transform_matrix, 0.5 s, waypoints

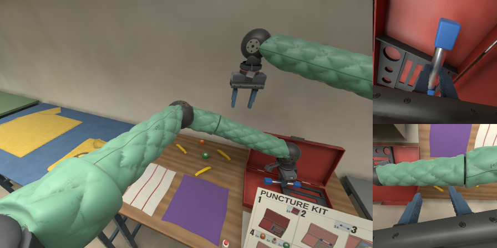R 703 9 495, 0 0 -100, -25 97 0, 54. L 731 -271 92, 4 -21 -98, 97 24 -2, 20. Base. Camera 142 30 756, 77 29 -56, 35 -94 0
right matrix: -0.969 -0.246 -0.003 0.703 -0.246 0.969 0.002 0.009 0.002 0.003 -1.000 0.495; gripper: 0.054
left matrix: -0.237 0.971 0.037 0.731 0.947 0.239 -0.214 -0.271 -0.217 -0.016 -0.976 0.092; gripper: 0.020
base: 0.000 0.000 0.000

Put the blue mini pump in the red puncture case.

right matrix: -0.969 -0.246 -0.003 0.703 -0.246 0.969 0.003 0.008 0.002 0.004 -1.000 0.495
left matrix: -0.049 0.999 0.014 0.778 0.967 0.051 -0.250 -0.378 -0.250 0.001 -0.968 0.079; gripper: 0.000
